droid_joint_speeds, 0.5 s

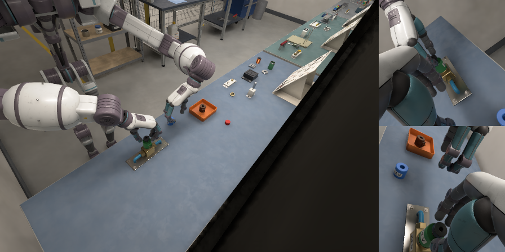R joints 104 28 -99 87 97 -43 -16, 752 64 130, 1 -1 -100, 33 94 0, 33, tips 22 31 153, 33 84 154, 9 85 155. L joints 72 41 -41 81 92 -90 -61, 747 244 165, 1 0 -100, 0 100 0, 52, tips 21 -22 153, 30 -94 155, 6 -94 155. Torso joints 519. Camera 1213 -183 804, -43 50 -75, 68 73 9

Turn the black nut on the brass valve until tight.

[-0.17, -0.27, 0.31, -0.58, 0.62, -0.87, -1.72, 0.73, 0.000, 0.000, 0.000, 0.000, 0.000, 0.000, 0.000, 0.000, 0.000, 0.00, 0.00, 0.00, 0.00, 0.00, 0.00, 0.00, 0.56, 0.000, 0.000, 0.000, 0.000, 0.000, 0.000, 0.000, 0.000, 0.000, -0.002]
